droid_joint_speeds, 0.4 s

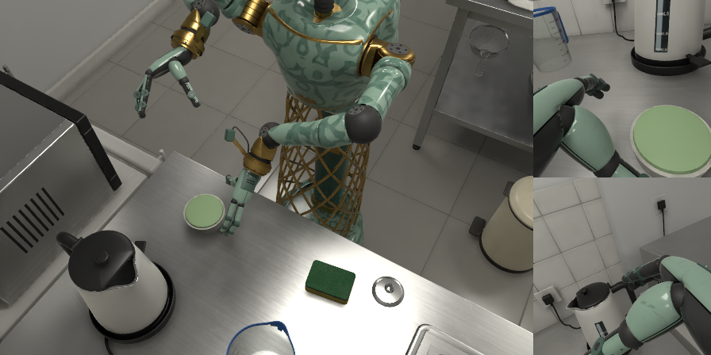R joints 152 38 59 113 69 58 -28, 480 -95 351, 65 60 -47, 69 -72 3, 81, tips 13 -10 103, 18 89 104, 3 90 105. L joints 104 12 59 104 41 63 -21, 475 -17 57, 30 -50 -81, -86 -51 0, 81, tips 13 31 89, 18 -110 90, 3 -111 91. Torso joints 726. Camera 878 400 988, -46 -33 -82, -53 85 -5

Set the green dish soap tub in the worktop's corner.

[0.00, 0.00, 0.00, 0.00, 0.00, 0.00, 0.00, 0.00, 0.000, 0.000, 0.000, 0.000, 0.000, 0.000, 0.000, 0.000, 0.000, -0.14, -0.26, 0.01, -0.36, 0.03, -0.06, -0.03, 0.00, 0.000, -0.007, 0.007, 0.000, 0.007, 0.006, 0.000, 0.008, 0.008, 0.000]
